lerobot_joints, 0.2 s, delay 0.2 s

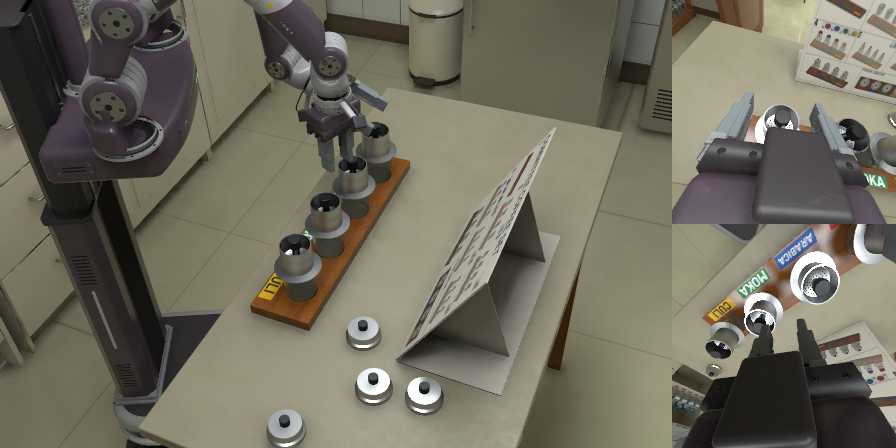R joints -1 19 29 95 0 37 -129, 443 -180 213, 0 0 -100, 76 65 0, 36. L joints -21 25 55 94 -1 -56 0, 522 4 179, 83 -34 -45, -38 -92 0, 82. Torso joints 832. Base. Camera 483 -1380 1137, -3 74 -67, 100 -2 -7
{"right_j1.pos": -1.4, "right_j2.pos": 18.9, "right_j3.pos": 29.4, "right_j4.pos": 95.2, "right_j5.pos": -0.2, "right_j6.pos": 36.7, "right_j7.pos": -128.9, "right_grip.pos": 39, "left_j1.pos": -21.4, "left_j2.pos": 24.8, "left_j3.pos": 54.5, "left_j4.pos": 93.6, "left_j5.pos": -1.2, "left_j6.pos": -56.5, "left_j7.pos": 0.2, "left_grip.pos": 87, "t1.pos": 831.6, "forward.pos": 0.0, "left.pos": 0.0, "turn_left.pos": 0.0}

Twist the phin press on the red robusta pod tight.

{"right_j1.pos": -1.6, "right_j2.pos": 19.0, "right_j3.pos": 29.4, "right_j4.pos": 95.1, "right_j5.pos": -0.4, "right_j6.pos": 36.8, "right_j7.pos": -163.0, "right_grip.pos": 39, "left_j1.pos": -21.4, "left_j2.pos": 24.8, "left_j3.pos": 54.6, "left_j4.pos": 93.6, "left_j5.pos": -1.3, "left_j6.pos": -56.5, "left_j7.pos": 0.2, "left_grip.pos": 87, "t1.pos": 831.6, "forward.pos": 0.1, "left.pos": 0.0, "turn_left.pos": 0.0}
